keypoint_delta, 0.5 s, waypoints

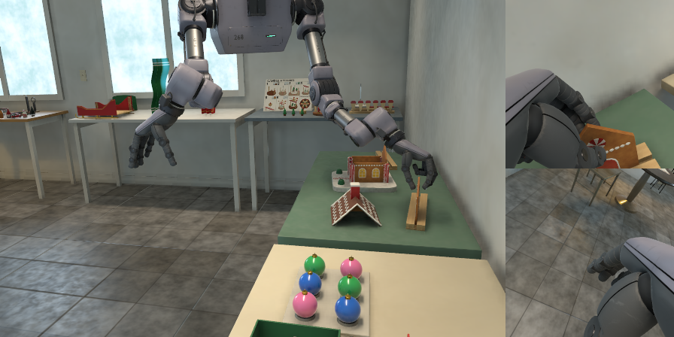R -268 259 1046, 3 99 -17, -94 9 34, 96, tips 15 -12 123, 26 105 124, 5 106 125, -16 106 122, -40 102 103. L 461 387 1158, -3 94 -35, -93 10 36, 17, tips 15 -31 124, 22 -63 125, 5 -63 125, -11 -40 66, -27 -38 59. Base. Camera 1299, -1 26 96, 100 5 0

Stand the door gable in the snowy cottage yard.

R500500500500500500500500500 L499500499511499499493501505t500495500i500504500m500505500r500500500l500500500 B500500500
